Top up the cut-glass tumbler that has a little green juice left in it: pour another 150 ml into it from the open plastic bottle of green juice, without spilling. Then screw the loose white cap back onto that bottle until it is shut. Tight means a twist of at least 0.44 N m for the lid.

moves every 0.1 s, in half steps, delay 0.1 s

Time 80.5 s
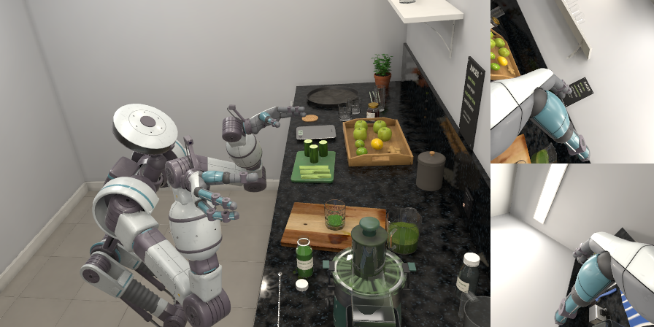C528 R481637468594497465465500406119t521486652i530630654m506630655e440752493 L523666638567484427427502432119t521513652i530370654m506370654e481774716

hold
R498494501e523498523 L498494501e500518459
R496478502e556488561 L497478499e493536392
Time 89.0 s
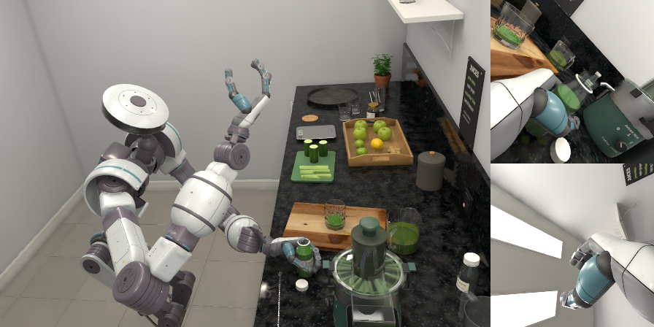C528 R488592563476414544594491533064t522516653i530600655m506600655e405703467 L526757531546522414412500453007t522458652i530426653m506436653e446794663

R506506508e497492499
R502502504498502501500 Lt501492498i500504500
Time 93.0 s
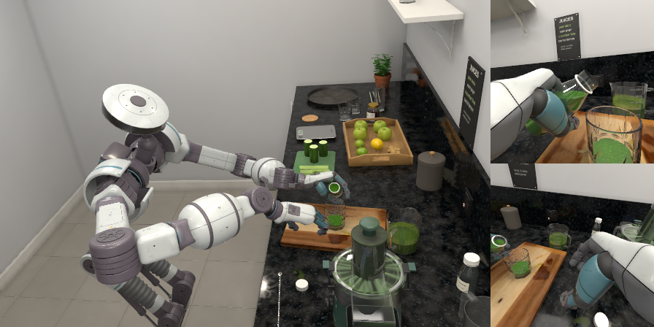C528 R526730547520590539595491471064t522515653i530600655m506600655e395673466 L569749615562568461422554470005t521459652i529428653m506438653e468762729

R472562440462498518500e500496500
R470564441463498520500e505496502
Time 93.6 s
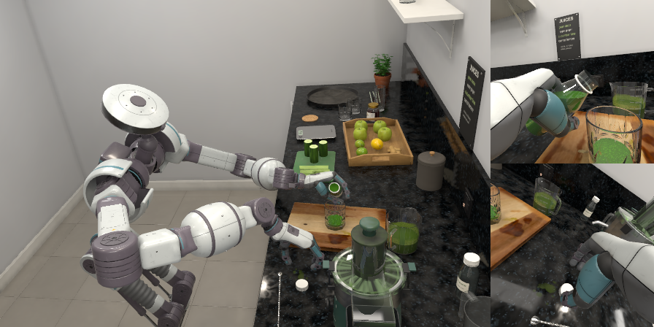C528 R517749528502600505597499474064t522515653i530600655m506600655e396675466 L569749615562568461422554470005t521459652i529428653m506438653e468762729

R493510490
hold
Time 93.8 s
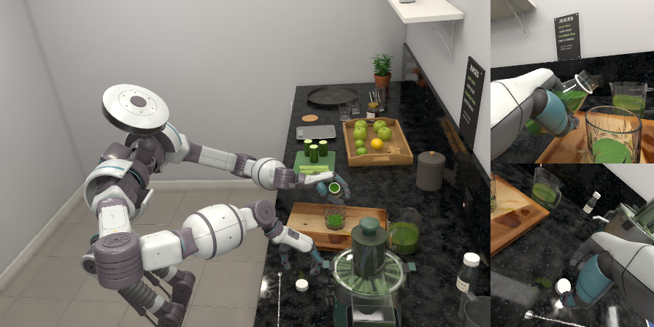C528 R516751526500600501597500475064t522515653i530600655m506600655e397676466 L569749615562568461422554470005t521459652i529428653m506438653e468762729

hold
hold
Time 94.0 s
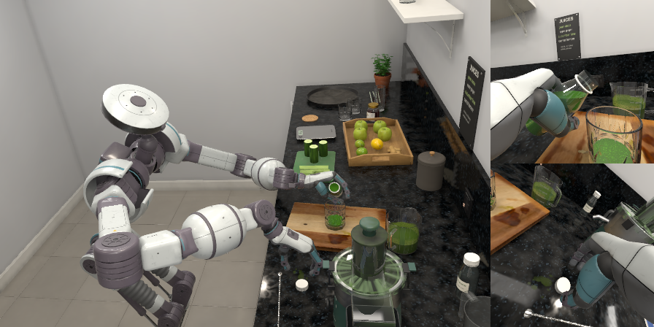C528 R516751526500600501597500475064t522515653i530600655m506600655e397676466 L569749615562568461422554470005t521459652i529428653m506438653e468762729

hold
hold
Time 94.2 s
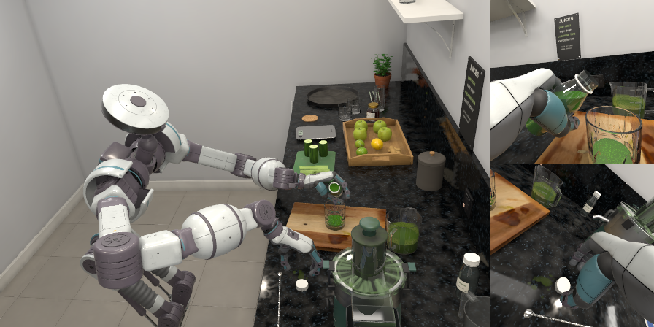C528 R516751526500600501597500475064t522515653i530600655m506600655e397676466 L569749615562568461422554470005t521459652i529428653m506438653e468762729

hold
hold
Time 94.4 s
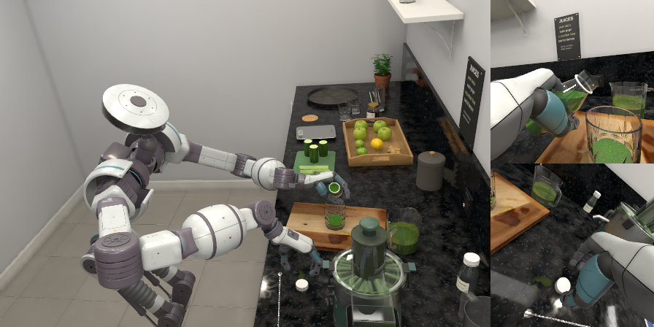C528 R516751526500600501597500475064t522515653i530600655m506600655e397676466 L569749615562568461422554470005t521459652i529428653m506438653e468762729

hold
hold
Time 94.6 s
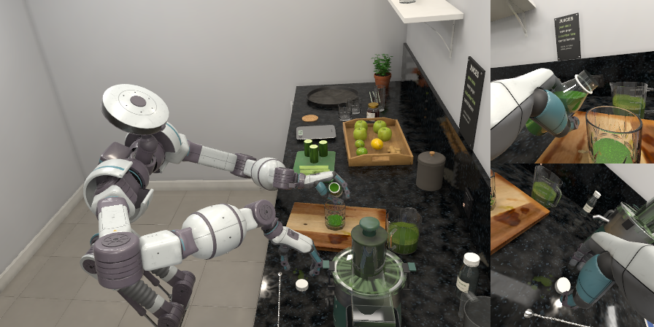C528 R516751526500600501597500475064t522515653i530600655m506600655e397676466 L569749615562568461422554470005t521459652i529428653m506438653e468762729

hold
R503508497 L496498502509500501500
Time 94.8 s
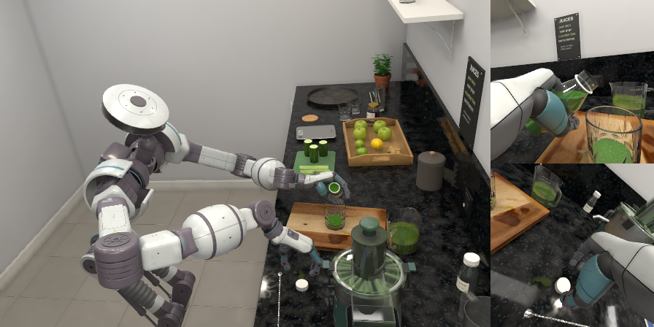C528 R516751526500600501597500475064t522515653i530600655m506600655e397676466 L569749615562568461422554470005t521459652i529428653m506438653e468762729

R506518493 L493496503517500499500
R509532490 L493494505524500496500
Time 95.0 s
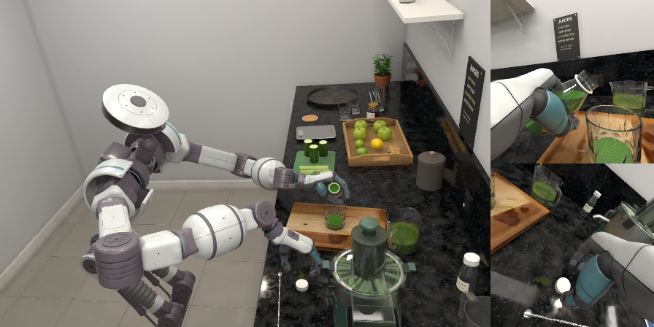C528 R517752526500600501597500475064t522515653i530600655m506600655e397677466 L569749616562569464422555472005t521459652i529428653m506438653e468761729

R510540487 L495492504531500496500
R510546487 L498492505534500494500e520468500
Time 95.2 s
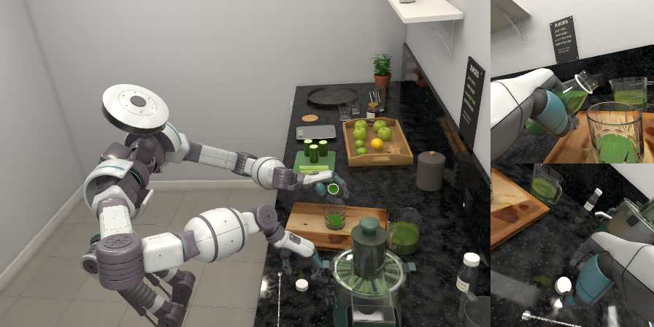C528 R518755524500600501597500475064t522515653i530600655m506600655e398678466 L568748616563571470423559477005t521459652i529428653m506438653e469760729

R507546491 L500492504534500494500e520466500
R504538494 L501492506531500496500e518472501
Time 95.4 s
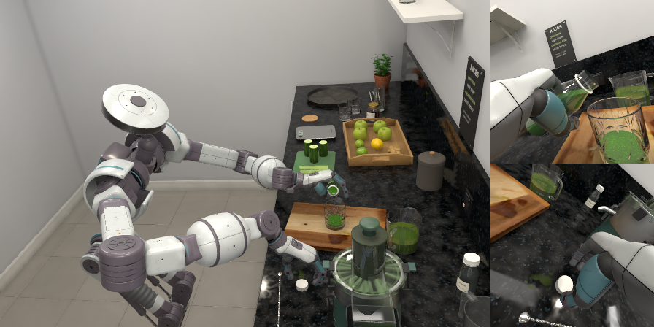C528 R519760523500600501597501475064t522516653i530600655m506600655e399679466 L568748617565573479424564485005t521459652i529428653m506438653e471757729

R501528497 L501492506525500498500e514478498
R500520500 L501492506517500499500e511484500
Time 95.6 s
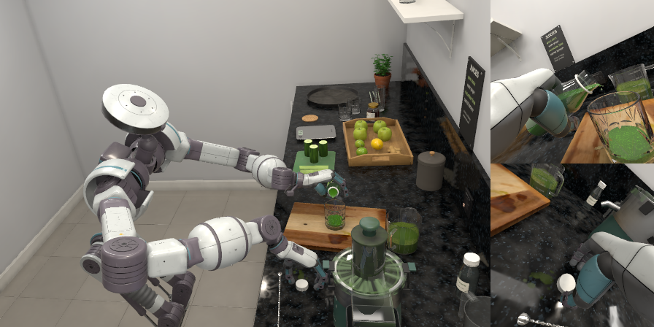C528 R519764523500600501597501475064t522515653i530600655m506600655e399680466 L568747618567573487425566491005t521459652i529428653m506438653e473754729

R500512500 L499494503511500500500e506486499
R498510501 L498498501508500499500
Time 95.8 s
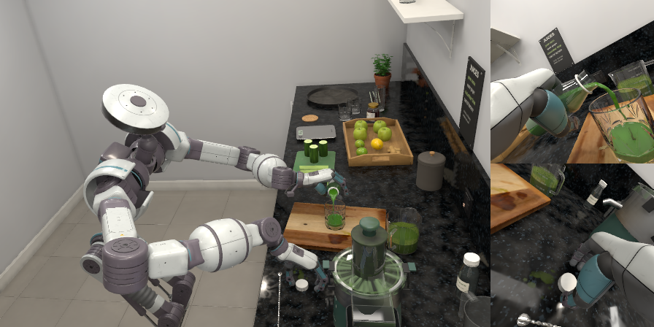C528 R519766523500600501597500475064t522515653i530600655m506600655e400681466 L569747619567574491426567495005t521459652i529428653m506438653e474752729

R500504500 L500496500506500499500
L501498502504500500500
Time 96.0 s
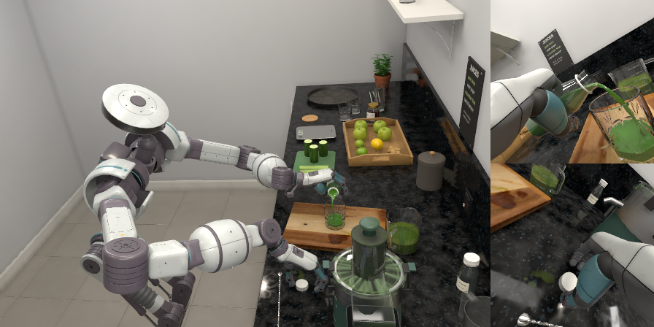C528 R519766523500600501597500475064t522515653i530600655m506600654e400681466 L569746619567573493426567497005t521459652i529428653m506438653e474752729

L501496502503500501500
L498498501504500500500
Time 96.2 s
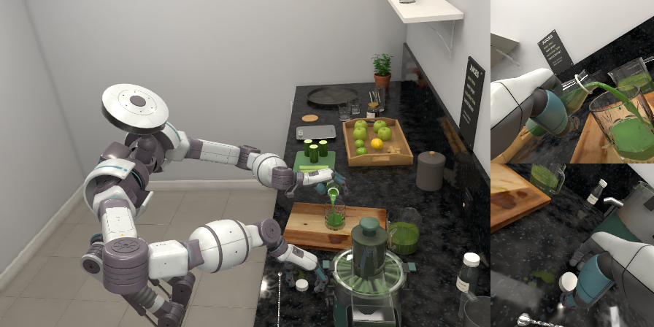C528 R519766523500600501597500475064t522515653i530600655m506600654e400682466 L569746619567574494426567498005t521459652i529428653m506438653e474751729

L498498501
L500498500504500500500
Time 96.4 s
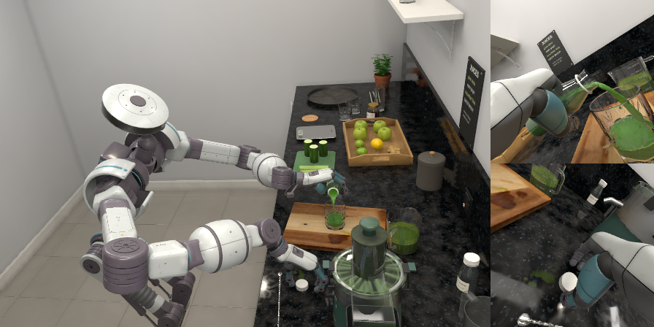C528 R519766523500600501597500475064t522515653i530600655m506600654e400682466 L568746619568574495426568499005t521459652i529428653m506438653e474751729

Rt499500500 L500496500504500500500
R498504501498500501500 L500498500504500500500
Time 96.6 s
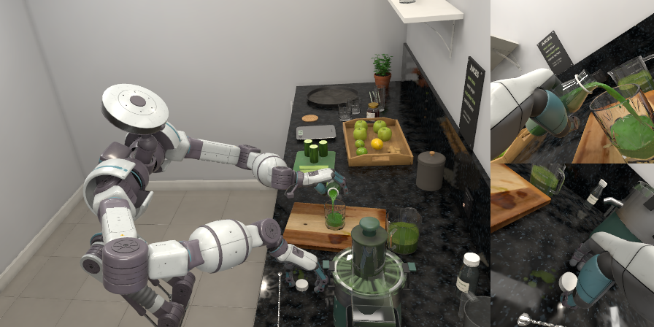C528 R519766523500600501597500475064t522516653i530600655m506600654e400682466 L569746620568574496426568500005t521459652i529428653m506438653e474751729

L500498500504500498500
L500498500504500498500
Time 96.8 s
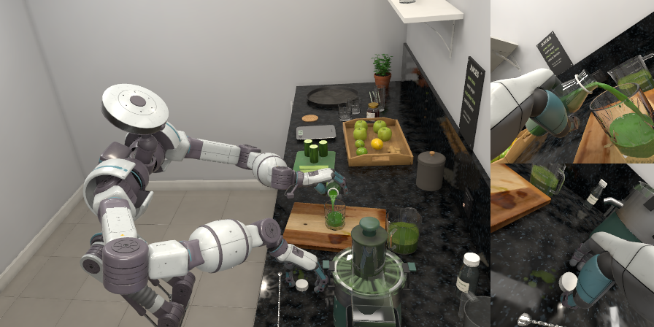C528 R519766523501600500597500475064t521516653i530600655m506600654e400682466 L569746620568574497426568500005t521459652i529428653m506438653e475750729

L500496500504500500500
Ri501500499 L500496500504500500500
